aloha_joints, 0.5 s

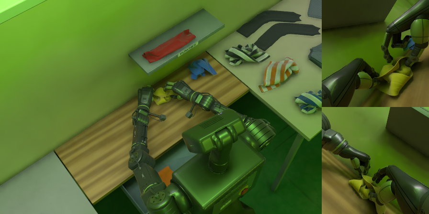R joints 10 33 -19 95 16 -13 18, 590 -235 848, 67 18 -72, 69 18 70, 34, tips 15 23 124, 24 71 125, 6 71 125, -10 40 66, -21 39 60. L joints 55 -11 -68 26 14 17 33, 662 -175 835, 51 -53 -68, -47 49 -73, 0, tips 15 -40 126, 24 -49 125, 7 -52 127, -10 -43 56, -22 -42 51. Torso joints 416. Base. Camera -325 439 2433, 46 -31 -83, -62 -79 -5
[0.957, -0.189, -1.189, 0.447, 0.252, 0.293, 0.578, 0.00, 0.015, -0.040, 0.126, 0.024, -0.049, 0.125, 0.007, -0.052, 0.127, -0.010, -0.043, 0.056, -0.022, -0.042, 0.051, 0.181, 0.575, -0.333, 1.663, 0.285, -0.233, 0.322, 0.35, 0.015, 0.023, 0.124, 0.024, 0.071, 0.125, 0.006, 0.071, 0.125, -0.010, 0.040, 0.066, -0.021, 0.039, 0.060, 0.416, 0.000, 0.000, 0.000]

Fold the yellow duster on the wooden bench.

[0.957, -0.188, -1.189, 0.448, 0.252, 0.293, 0.578, 0.00, 0.017, -0.062, 0.118, 0.022, -0.042, 0.122, 0.005, -0.040, 0.121, -0.010, -0.043, 0.056, -0.021, -0.041, 0.052, 0.230, 0.665, -0.370, 1.623, 0.361, -0.197, 0.344, 0.35, 0.015, 0.023, 0.124, 0.024, 0.071, 0.125, 0.006, 0.071, 0.125, -0.010, 0.040, 0.066, -0.021, 0.039, 0.060, 0.416, 0.000, 0.000, 0.000]
